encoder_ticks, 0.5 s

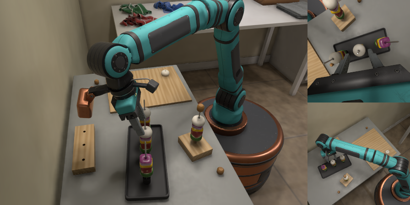R joints -52 21 72 14 99 50, 485 633 165, -31 -2 -95, -6 100 0, 55. Camera 397 1142 660, 8 -78 -63, -100 -9 0
1454,2284,2864,2203,3179,2614,55

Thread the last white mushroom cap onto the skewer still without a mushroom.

1511,2208,2894,2193,3237,2567,55
